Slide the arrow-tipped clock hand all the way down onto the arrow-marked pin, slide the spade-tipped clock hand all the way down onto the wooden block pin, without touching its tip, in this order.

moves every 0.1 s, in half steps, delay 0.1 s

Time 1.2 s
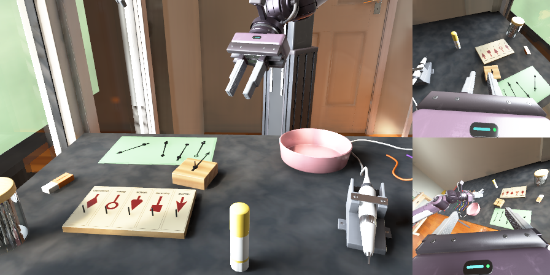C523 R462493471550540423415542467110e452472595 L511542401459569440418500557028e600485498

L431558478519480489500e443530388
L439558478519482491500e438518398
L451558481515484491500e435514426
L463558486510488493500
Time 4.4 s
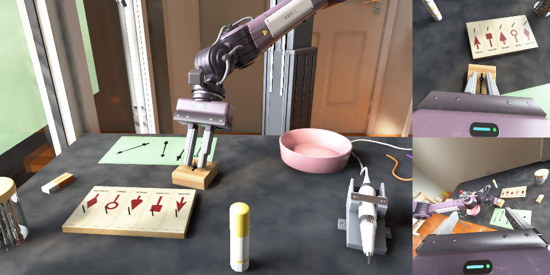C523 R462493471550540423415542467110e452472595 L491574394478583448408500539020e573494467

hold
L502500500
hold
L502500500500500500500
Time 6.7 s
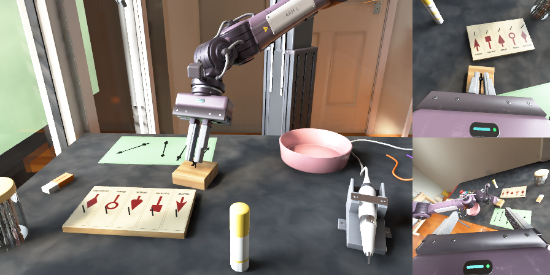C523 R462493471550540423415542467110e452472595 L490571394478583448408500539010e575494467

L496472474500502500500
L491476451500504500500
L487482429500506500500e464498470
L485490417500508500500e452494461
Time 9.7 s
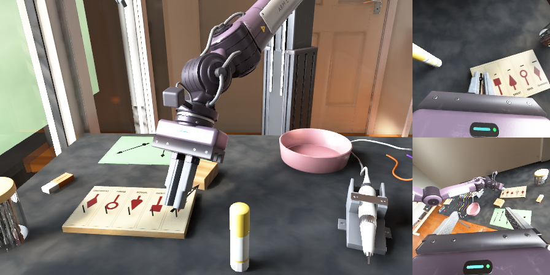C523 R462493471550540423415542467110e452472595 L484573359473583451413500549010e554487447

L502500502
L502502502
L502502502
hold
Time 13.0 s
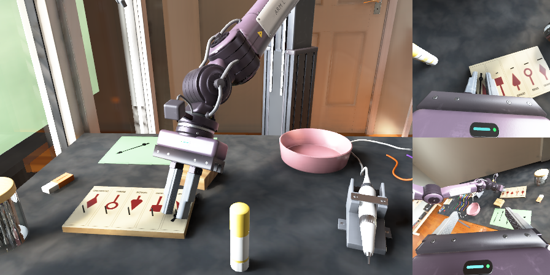C523 R462493471550540423415542467110e452472595 L484578359473583451413500549019e551486445

L497454520500502500500
L490446537500504500504
L480452563500508500500
L471464582500512500500e530518536
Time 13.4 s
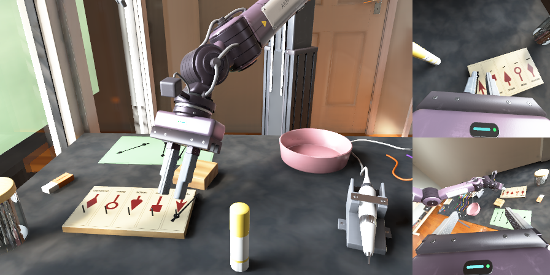C523 R462493471550540423415542467110e452472595 L482569364472583452413500550022e559488448

L466480594500514500500e520516537
L464492596500514500503e516512529
L464498598500516500500e512510525
L464500598500518500500e511508523
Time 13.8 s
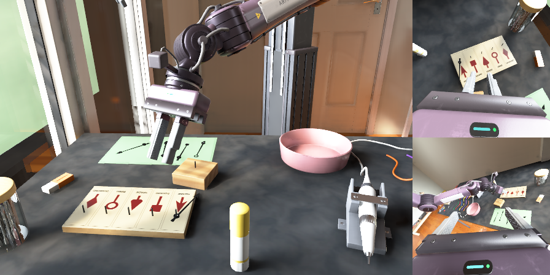C523 R462493471550540423415542467110e452472595 L475564383467583455419500558026e566492455

L466500598500520500500e507506520
L466500598500518500503e503506518
L466498598500518500500e499504516
L466500596502516498500e495504514
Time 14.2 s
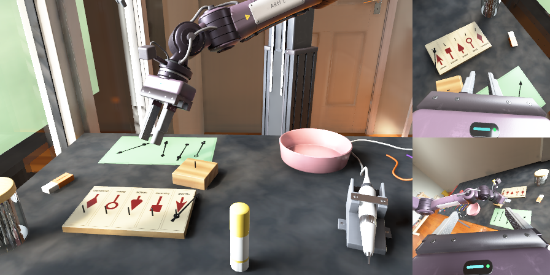C523 R462493471550540423415542467110e452472595 L467564405462583460428500569029e569493460

L466504594502516500500e489506513
L468508588500514500500e487506513
L475518577500510500500e481504513
L480530561500506500500e475504512
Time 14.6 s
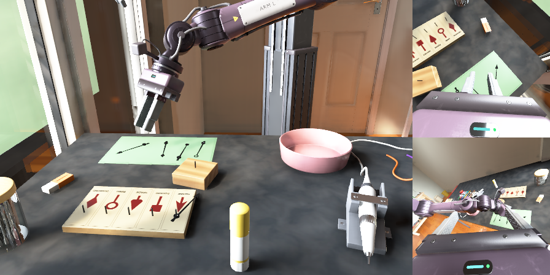C523 R462493471550540423415542467110e452473595 L459565426458584465437500578029e568494464

L485538543500504500500e475504512
L492538526
L497532514
L502524504
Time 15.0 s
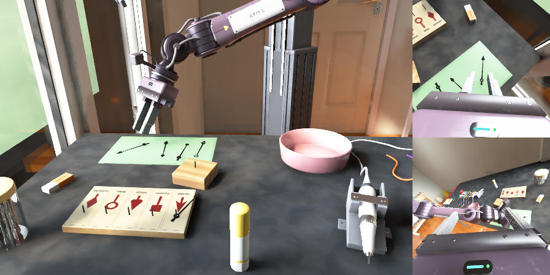C523 R462493471550540423415542467110e452472595 L455573436457584467439500580029e563495466

L504514502
L502506502
hold
hold
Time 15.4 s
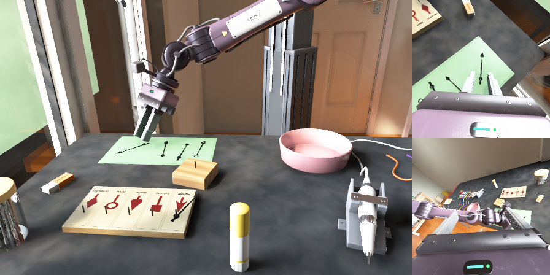C523 R462493471550540423415542467110e452472595 L455577436457584467439500580029e562495466

hold
hold
hold
L502500498
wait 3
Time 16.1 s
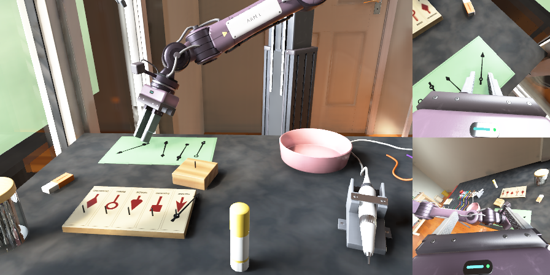C523 R462493471550540423415542467110e452472595 L455577436457584467439500580029e562495466

L500500500500500500491
L500502498
L500504500
L502506500
L502506500
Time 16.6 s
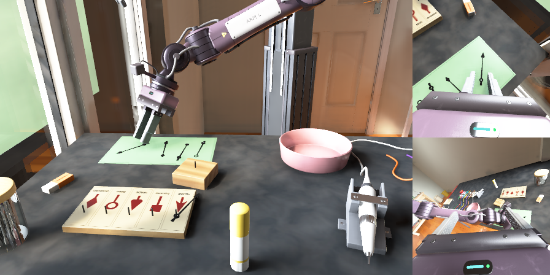C523 R462493471550540423415542467110e452472595 L455578436457584467439500580022e561495466

L502504500
L502504502
L502504502
L502504500
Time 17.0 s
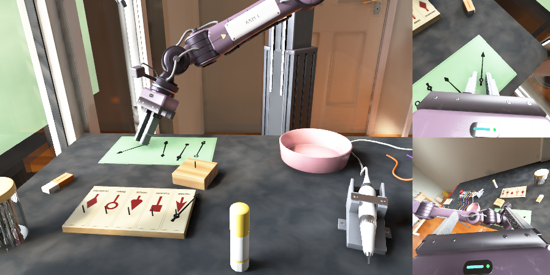C523 R462493471550540423415542467110e452472595 L455579436457584467439500580020e560495466

L502504500
L502502500
L502504500
L502506500
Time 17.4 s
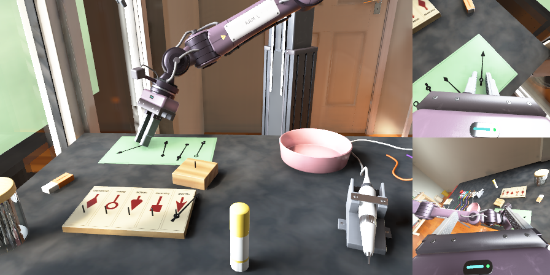C523 R462493471550540423415542467110e452472595 L455580436457584467439500580019e560495466

L502498500
hold
hold
hold
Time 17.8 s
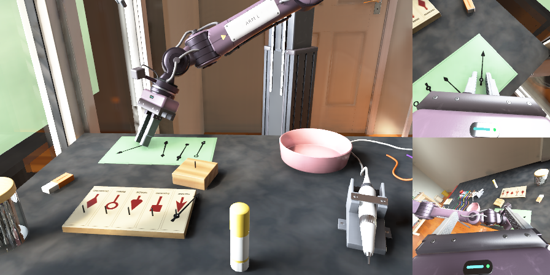C523 R462493471550540423415542467110e452472595 L455580436457584467439500580020e560495466

hold
hold
L502498502
L502498504500500500497
hold
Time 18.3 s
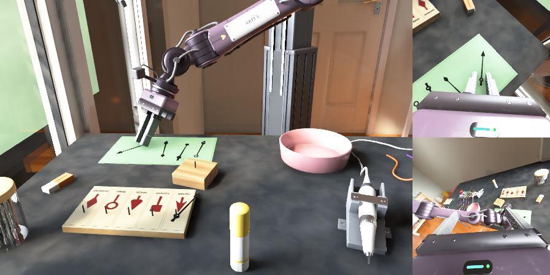C523 R462493471550540423415542467110e452472595 L455580436457584467439500580020e560495466

hold
L502500500
L502500500500500502497
hold
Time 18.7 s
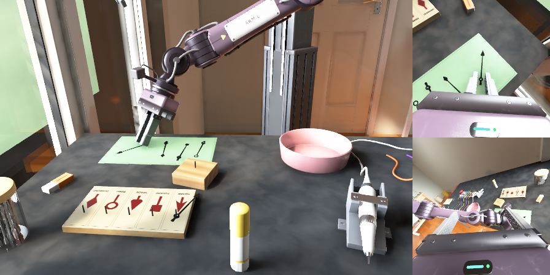C523 R462493471550540423415542467110e452472595 L455580436457584467440500580013e560495466

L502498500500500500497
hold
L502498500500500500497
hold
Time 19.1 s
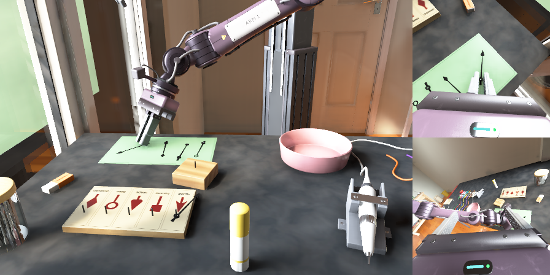C523 R462493471550540423415542467110e452472595 L455580436456584467440500580010e560495466

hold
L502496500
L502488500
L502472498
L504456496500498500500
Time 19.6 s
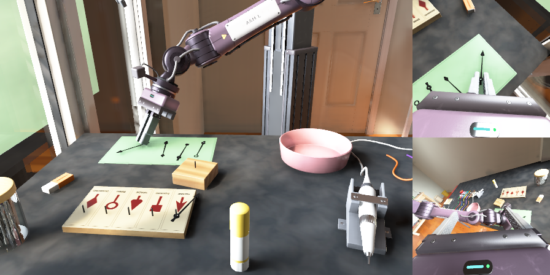C523 R462493471550540423415542467110e452472595 L455579436456584467440500580009e561495466

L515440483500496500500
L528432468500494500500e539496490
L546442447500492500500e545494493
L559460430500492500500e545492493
